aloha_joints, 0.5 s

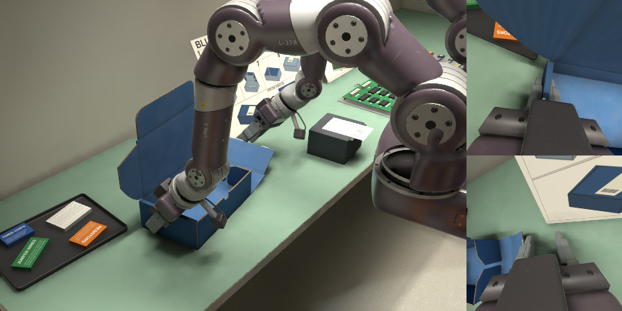R joints 3 51 36 86 -30 -36 33, 547 -150 39, 61 26 -75, 2 -95 -31, 45. L joints 9 51 36 87 -9 -30 1, 538 246 27, 60 1 -80, 2 -100 -1, 13. Torso joints 773. Base. Camera -30 865 701, 44 -73 -52, -85 -52 0
[0.158, 0.890, 0.622, 1.513, -0.162, -0.521, 0.024, 0.14, 0.053, 0.887, 0.630, 1.502, -0.525, -0.621, 0.583, 0.48, 0.773, 0.000, 0.000, 0.000]

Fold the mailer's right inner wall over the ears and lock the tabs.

[0.162, 0.922, 0.627, 1.487, -0.168, -0.548, 0.028, 0.04, 0.065, 0.934, 0.566, 1.530, -0.827, -0.830, 1.013, 0.48, 0.772, 0.000, 0.000, 0.000]
